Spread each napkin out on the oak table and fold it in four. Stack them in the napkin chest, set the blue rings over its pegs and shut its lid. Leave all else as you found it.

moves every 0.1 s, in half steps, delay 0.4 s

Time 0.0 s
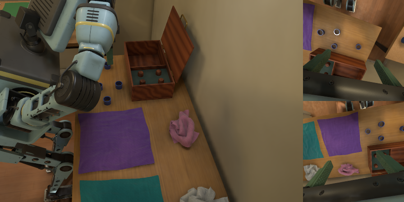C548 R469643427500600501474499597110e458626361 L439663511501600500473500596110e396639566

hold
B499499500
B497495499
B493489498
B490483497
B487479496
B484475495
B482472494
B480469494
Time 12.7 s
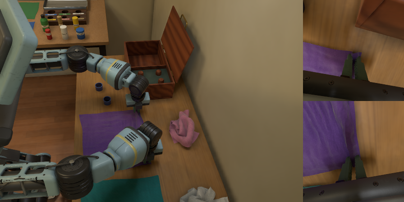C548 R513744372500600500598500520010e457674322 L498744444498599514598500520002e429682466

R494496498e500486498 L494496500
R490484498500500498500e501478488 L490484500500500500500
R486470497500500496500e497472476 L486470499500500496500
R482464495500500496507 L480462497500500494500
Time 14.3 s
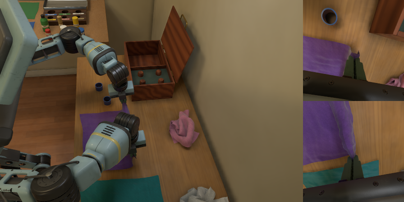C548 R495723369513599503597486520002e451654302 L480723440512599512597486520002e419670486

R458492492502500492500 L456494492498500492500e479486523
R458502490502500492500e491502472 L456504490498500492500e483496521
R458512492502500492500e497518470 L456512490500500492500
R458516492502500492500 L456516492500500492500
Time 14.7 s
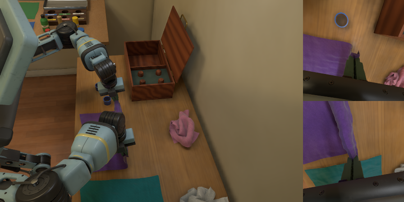C548 R485719367520598504596479519002e447648296 L470718438520597511596479519002e414667492

R458518492502500492500 L458518490498502492500
R460520492500500492500 L460522492498502492500
R462524492500500492500 L462524492498500492500
R464528492502500492500 L462528492498500492500
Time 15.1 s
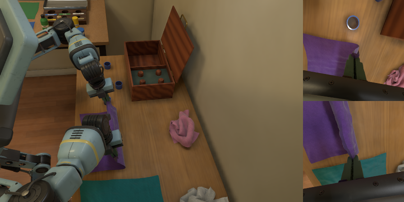C548 R477721365526596506595474519002e446649290 L462721436525596511594473519002e410667497

R466530494502500494500 L464530492498502494500
R468532495500500494500 L466532492500502494500
R468534495500500494500 L468536493500500494500
R472534495502498494500e504508504 L472536495500500494500
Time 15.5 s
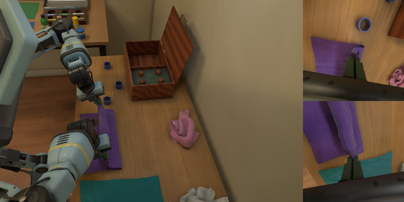C548 R468727363533594507592466519002e445650288 L452727434532594509592466519002e408670500

R476534495502498494500e506512504 L476534495498500494500
R478532495e508518506 L478532495498502496500
R484528497500500496500 L482528497500502496500
R488520497 L488520497
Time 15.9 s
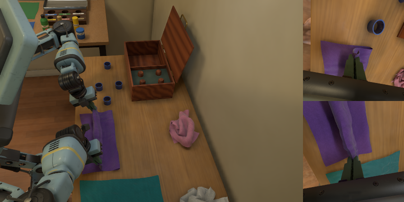C548 R462734362537593508591463519002e446653288 L446734433536593509591462519002e407674502

R494510500 L494510498
R498504500
hold
hold
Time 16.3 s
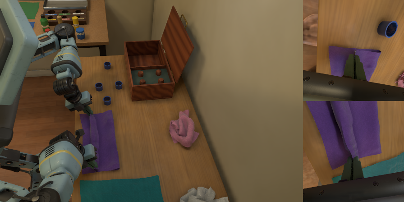C548 R458740362539592508590460519002e448656289 L442740432540591508590460518002e407678502

hold
hold
R500500500500500500533 L500500500500500500533
hold
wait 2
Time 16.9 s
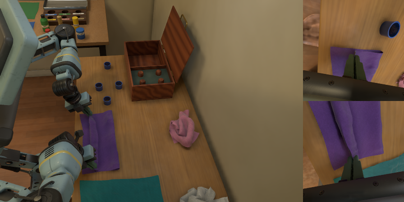C548 R458740362539592508590460519002e448656290 L442740432539592508590460518002e407679502

hold
hold
hold
hold
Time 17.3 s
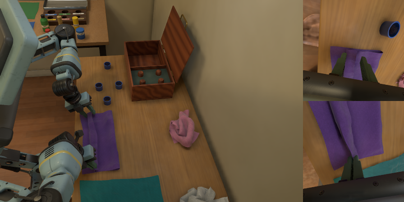C548 R458740362539592508590460519016e448656290 L442740432539592508590460518035e407679502

hold
hold
L498500500
R492496498 L490498500e500492498
